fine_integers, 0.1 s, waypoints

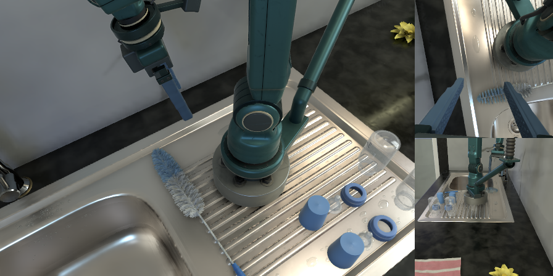R 141 24 159, -17 -19 -97, -82 57 3, 69. Camera -150 290 546, 40 -46 -79, -79 -61 -5
14097,2414,15913,13495,-25670,1253,6900

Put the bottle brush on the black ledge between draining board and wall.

13056,3788,14773,9901,-26928,94,6900
